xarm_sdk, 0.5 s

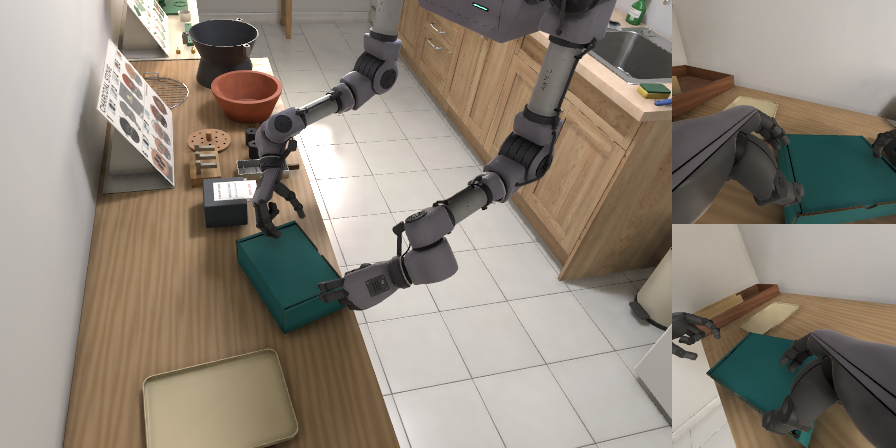R 429 -88 911, -19 73 -66, 98 14 -13, 68, tips 15 5 124, 24 88 125, 5 88 126, -11 40 65, -27 38 60. L 464 138 930, 4 -71 -71, -100 -2 -3, 56, tips 15 -11 124, 24 -80 125, 5 -82 125, -11 -40 66, -27 -37 60. Base. Camera 977 656 1748, -51 -54 -67, -77 63 8
right.set_servo_cartesian([428.9, -87.7, 911.4, -169.0, -47.8, 89.7])
right.set_gripper_position(599)
right.move_thumb(14.7, 5.3, 124.2)
right.move_index(24.3, 88.2, 125.5)
right.move_middle(5.0, 87.9, 125.6)
right.move_ring(-11.4, 40.5, 65.4)
right.move_little(-27.0, 37.5, 59.6)
left.set_servo_cartesian([464.5, 138.5, 929.7, -177.5, -45.0, -90.5])
left.set_gripper_position(493)
left.move_thumb(14.9, -10.5, 124.3)
left.move_index(23.5, -80.3, 125.3)
left.move_middle(5.0, -82.1, 125.2)
left.move_ring(-11.3, -40.0, 66.1)
left.move_little(-27.0, -37.4, 59.6)
base.move(0.0, 0.0, 0.0)

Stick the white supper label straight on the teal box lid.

right.set_servo_cartesian([495.0, -105.5, 986.3, -179.1, -36.5, 107.3])
right.set_gripper_position(335)
right.move_thumb(15.7, 20.3, 123.3)
right.move_index(23.4, 75.6, 125.0)
right.move_middle(5.0, 74.6, 124.6)
right.move_ring(-11.4, 40.5, 64.9)
left.set_servo_cartesian([399.0, 83.8, 956.0, -151.6, -41.4, -118.6])
left.set_gripper_position(272)
left.move_thumb(14.9, -24.0, 124.4)
left.move_index(22.7, -68.7, 125.4)
left.move_middle(5.0, -68.2, 125.3)
left.move_ring(-11.3, -39.9, 66.2)
left.move_little(-27.0, -37.4, 59.7)
